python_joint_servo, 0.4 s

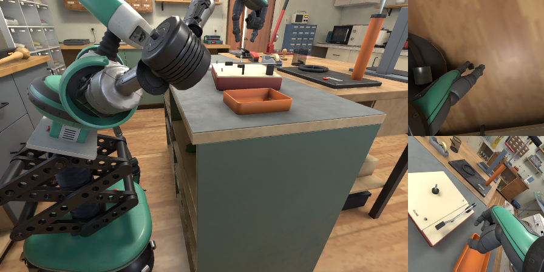R joints 157 56 -79 94 92 -103 40, 564 -255 1036, -1 1 -100, 100 -2 -1, 22, tips 15 21 125, 15 72 126, 7 44 74, -10 40 66, -21 39 59. L joints 25 33 -70 48 -7 -13 -94, 267 326 103, 72 7 -69, 68 9 73, 45, tips 69 -88 86, 35 -146 93, 4 -150 106, -22 -145 97, -34 -69 109. Torso joints 23. Base. Camera 171 -820 1057, 37 80 -47, 91 -41 1
right.servo_j([2.733, 0.979, -1.372, 1.646, 1.602, -1.789, 0.696])
right.gripper.move(0.022)
right.move_thumb(0.015, 0.021, 0.125)
right.move_index(0.015, 0.072, 0.126)
right.move_middle(0.007, 0.044, 0.074)
right.move_ring(-0.010, 0.040, 0.066)
right.move_little(-0.021, 0.039, 0.059)
left.servo_j([0.439, 0.573, -1.215, 0.845, -0.120, -0.232, -1.636])
left.gripper.move(0.045)
left.move_thumb(0.069, -0.088, 0.086)
left.move_index(0.035, -0.146, 0.093)
left.move_middle(0.004, -0.150, 0.106)
left.move_ring(-0.022, -0.145, 0.097)
left.move_little(-0.034, -0.069, 0.109)
torso.move(0.023)
base.move(0.000, 0.000, 0.000)

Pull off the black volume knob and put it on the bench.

right.gripper.move(0.021)
right.move_index(0.015, 0.073, 0.126)
left.servo_j([0.348, 0.532, -1.009, 0.853, -0.121, -0.316, -1.436])
left.gripper.move(0.046)
left.move_index(0.034, -0.146, 0.093)
left.move_middle(0.004, -0.153, 0.103)
left.move_ring(-0.023, -0.148, 0.093)
left.move_little(-0.033, -0.068, 0.109)
